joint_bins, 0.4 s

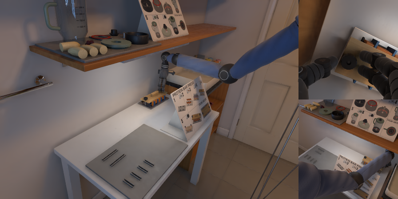R joints 34 21 28 53 -24 -91 -102, 840 -710 83, 1 -1 -100, -3 100 -1, 38, tips 0 -31 177, 15 30 178, -15 30 178. Torso joints 930. Base. Camera 523 737 732, 25 -85 -46, -95 -31 6

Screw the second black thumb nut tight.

136 141 119 107 43 142 32 64 128 128 128 128 128 128 128 128 128 129 128 128 128
